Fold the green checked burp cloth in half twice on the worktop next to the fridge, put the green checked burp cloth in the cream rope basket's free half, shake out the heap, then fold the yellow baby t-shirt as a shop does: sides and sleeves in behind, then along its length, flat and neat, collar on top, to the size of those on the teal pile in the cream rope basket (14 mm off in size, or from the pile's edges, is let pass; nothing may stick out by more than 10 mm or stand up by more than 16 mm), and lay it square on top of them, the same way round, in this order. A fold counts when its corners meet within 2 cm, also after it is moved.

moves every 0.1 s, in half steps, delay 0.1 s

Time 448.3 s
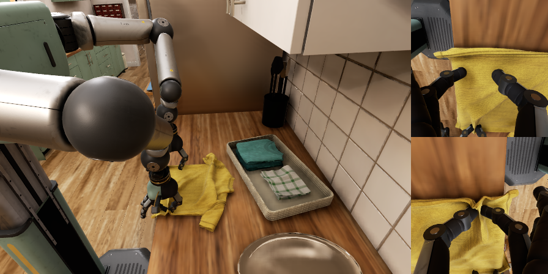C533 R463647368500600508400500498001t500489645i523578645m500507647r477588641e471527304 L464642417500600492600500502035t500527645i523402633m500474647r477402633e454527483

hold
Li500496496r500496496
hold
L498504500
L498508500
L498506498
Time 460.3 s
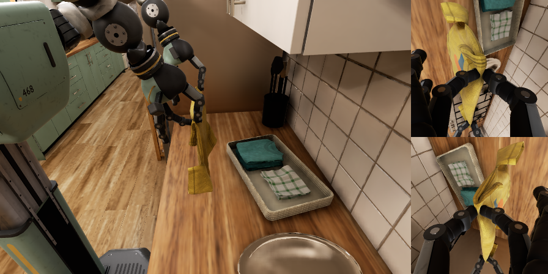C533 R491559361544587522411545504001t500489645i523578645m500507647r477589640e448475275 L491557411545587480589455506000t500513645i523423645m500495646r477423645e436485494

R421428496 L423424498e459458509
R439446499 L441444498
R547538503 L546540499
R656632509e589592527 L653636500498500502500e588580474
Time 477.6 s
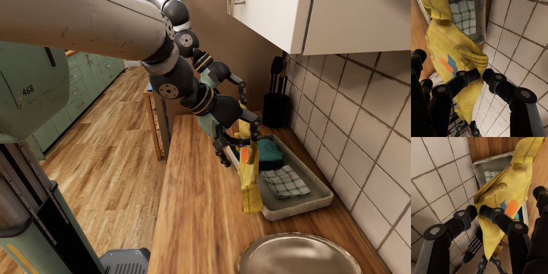C533 R524570353566572521426567507001t500489645i523578645m500507647r477589640e453487273 L525568404567572481574434509000t500513645i523423645m500495646r477423645e449494484

R516506500 L518506500
R520510502 L522510500
R522512502 L522512502
R518516500500498500500 L518516500
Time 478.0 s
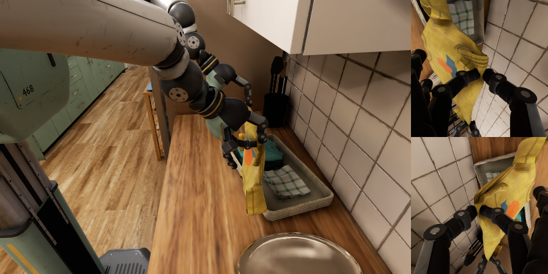C533 R529572354566572521426566507001t500489645i523578645m500507647r477589640e455488274 L529570404567572481574434509000t500513645i523423645m500495646r477423645e450495483

R514516500 L514516500e509508489
R506518499 L506518499
R498520500500500502500 L500518500500500500500
R496522500e509508509 L494522501500500502500
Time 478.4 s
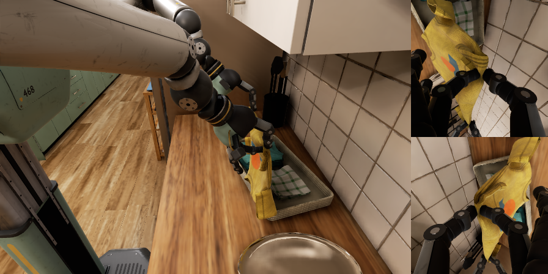C533 R532577353566572521425566506001t500489645i523578645m500507647r477589640e456491275 L533574404567572481574434509000t500513645i523423645m500495646r477423645e452497481

R494524501500500502500 L492524501500500504500
R492524499498500504500 L492524501502500504500
R492522499498500504500 L492522499502500504500
R486520500499500506500 L486520498501500506500
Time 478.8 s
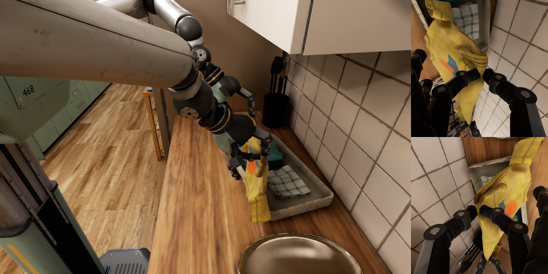C533 R531582354564574521423564506001t500489645i523578645m500507647r477589640e458493276 L532580404565574482576436509000t500513645i523423645m500495646r477423645e453500481

R480518498499500510500 L480518498501500510500
R472514499499498512500 L472514501501502512500
R466514500499498512500 L466514500501502512500
R464516500497500510500 L462514500499500512500
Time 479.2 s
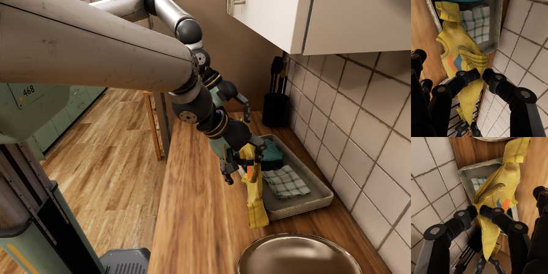C533 R526586353558579521419558505001t500489645i523578645m500507647r477589640e458494276 L527584404559579482581442508000t500513645i523423645m500495646r477423645e454501480

R464518500497500510500 L462516498501500512500
R464520500499500512500 L466520500501500512500
R466522498499498512500 L466522500501502512500
R468526497497498512500e505504508 L468526499501502512500e504504496
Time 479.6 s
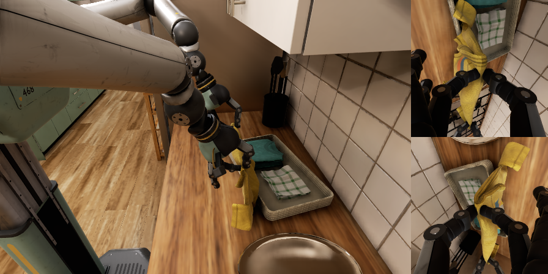C533 R520590353552583520415552504001t500489645i523578645m500507647r477589640e459495276 L520588404552583482585448507000t500513645i523423645m500495646r477423645e454501480

R468530499497500512500e507504511 L466528500501500512500e505504493
R468530501497500512500 L468530499501500512500
R466532500497498512500 L468532499501502512500
R468534499499498512500 L468534499501502512500
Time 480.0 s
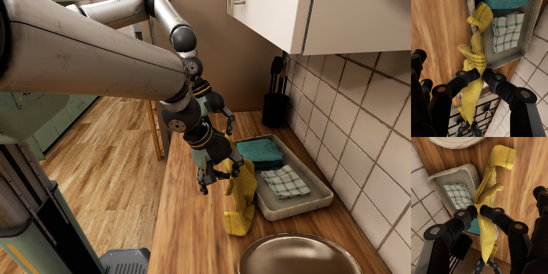C533 R512598353543588519410543502001t500489645i523578645m500507647r477589640e460496277 L513596404544588483590457506000t500513645i523423645m500495646r477423645e454503479

R470534497499500512500 L468534499501500512500
R470532497497500512500 L468532499501500512500
R468532499497500512500 L466532500501500512500
R466532500499498512500 L466532500501502512500
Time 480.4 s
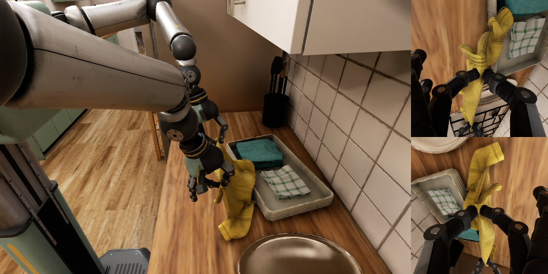C533 R506606353534592518406535501001t500489645i523578645m500507647r477589640e461499278 L506603404535592483594465505000t500512645i523423645m500495647r477423645e455506479

R466530500499498510500 L466530500501502512500
R466530500497500510500 L466530498501500512500
R468530499497500510500e510510515 L468528497501500512500
R470528499499500510500 L470528499501502510500
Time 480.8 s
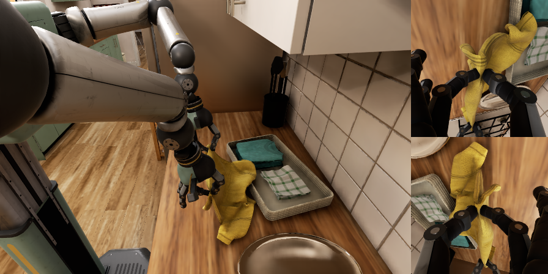C533 R498613353526595517404527500001t500489645i523578645m500507647r477589640e462503279 L499610403527595484596473504000t500512645i523423645m500494647r477423645e457509478

R472526499499500510500 L470526501501500510500
R476522499499498508500 L474520501501500508500
R480516498499498506500 L480516498501500506500e505504491
R486510500498500504500 L486510500500500504500
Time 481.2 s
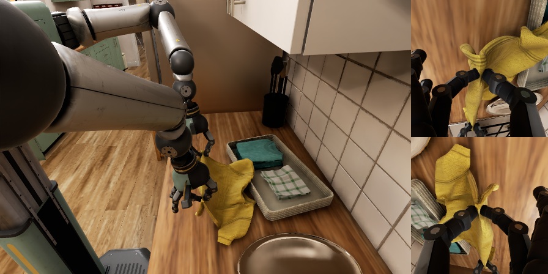C533 R493618353520597517402520499001t500489645i523578645m500507647r477589640e463506280 L494616403520597484598480504000t500512645i523423645m500494647r477423645e457512477

R490506499 L490506499
R494502501500500502500 L494502499500500502500
hold
hold
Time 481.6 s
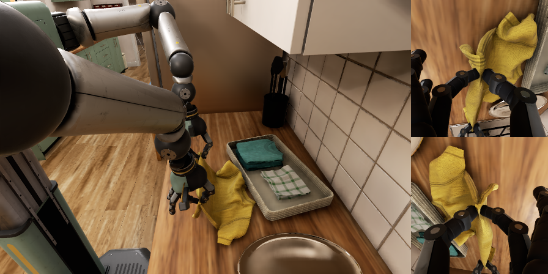C533 R492620353518597516402518499001t500489645i523578645m500507647r477589640e464507281 L492618403518597485598482504000t500512645i523423645m500494647r477423645e458513476

L498498500
hold
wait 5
R494498501 L494500501
R490500499498500500500 L490500499
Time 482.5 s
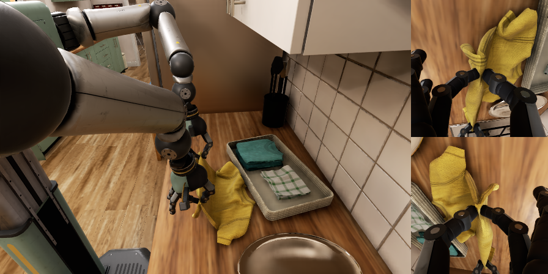C533 R492620353518597516402518499001t500489645i523578645m500507647r477589640e464507281 L492618403519597485598482504000t500512645i523423645m500494647r477423645e458512476

R484502500498500502500 L482502500500502502500
R478504500498500504500 L476504501502502504500
R470506499499500506500 L470508499503500506500
R466508498497500506500 L466510498503500508500
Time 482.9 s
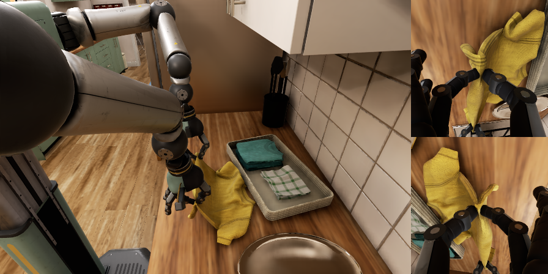C533 R488621353516598515401516499001t500489645i523578645m500507647r477589640e464507281 L488619403517598486599484503000t500512645i523423645m500494647r477423645e458513476

R461512496497500506500 L462510498503500508500
R460512498497500506500 L460510498503500508500
R458512499497500508500 L456512501501500508500
R456512501497498508500e505504510 L458512501501502508500
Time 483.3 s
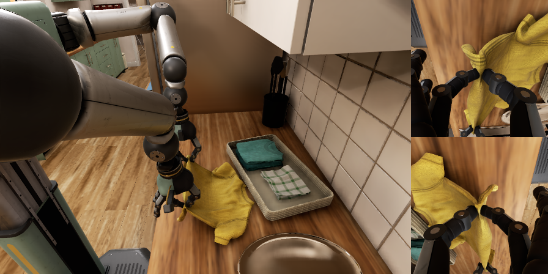C533 R480623352511599513401511499001t500489645i523578645m500507647r477589640e465509282 L480621403511599487599489503000t500512645i523423645m500494647r477423645e458514475

R454512499497500506500e505504510 L456512501503502506500
R452510499497500506500e505504510 L452512499503500506500
R447512498 L445512498503500506500
R445512498498500504500 L443512498502500504500
